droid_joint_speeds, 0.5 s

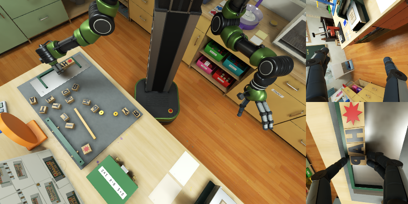R joints 80 16 49 -55 -48 -92, 86 -722 38, -9 -10 -99, 71 69 -14, 46, tips 0 -32 146, 12 31 147, -12 31 146. L joints 10 -12 124 0 -100 -1, 495 294 302, 77 14 -62, -61 -9 -78, 126, tips 0 75 145, 12 -74 147, -12 -74 147. Torso joints 816. Base. Camera 679 -203 869, -41 10 -91, 2 99 10

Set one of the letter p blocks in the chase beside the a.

[0.01, 0.01, -0.02, -0.01, 0.01, 0.00, 0.64, 0.000, 0.000, 0.000, 0.000, -0.003, -0.002, 0.000, 0.000, 0.000, 0.00, 0.00, 0.00, 0.00, 0.00, 0.00, 0.00, 0.000, 0.000, 0.000, 0.000, 0.000, 0.000, 0.000, 0.000, 0.000, 0.000, 0.000, 0.000, 0.000]
